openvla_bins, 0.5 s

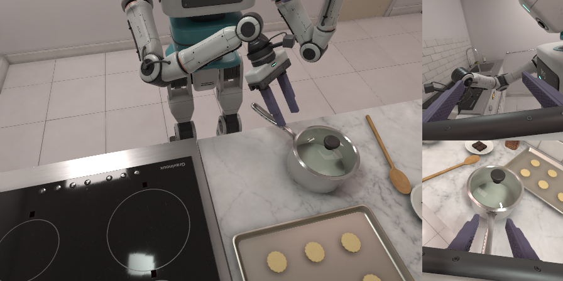R 215 -72 745, 46 80 37, -67 59 -44, 58. L 166 -423 720, -90 39 -21, -44 -72 54, 128. Camera 699, 1 -58 -81

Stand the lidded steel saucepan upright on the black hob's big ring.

137 160 161 128 130 131 116 128 128 128 128 128 128 255
